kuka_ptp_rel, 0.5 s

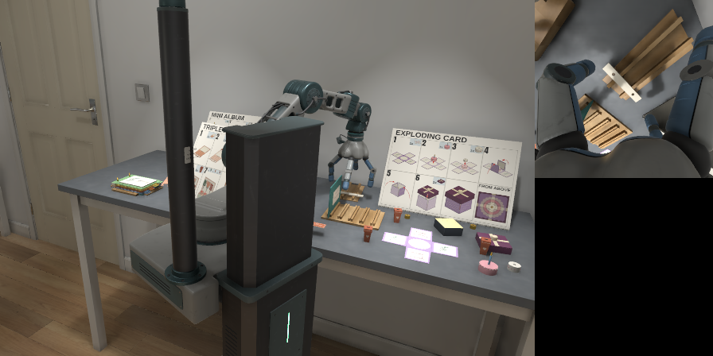R joints 76 20 45 67 0 69 60, 48 -648 71, 0 0 -100, -91 -41 0, 126, tips 0 -72 158, 124 0 138, 0 73 157, -124 0 138. Torso joints 582. Base. Camera -678 553 557, 66 -68 -33, -71 -70 3

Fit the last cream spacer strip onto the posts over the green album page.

PTP_REL {A1 -0.66, A2 0.94, A3 3.41, A4 2.29, A5 -0.02, A6 -5.70, A7 -0.25}
GRIP(126.4)
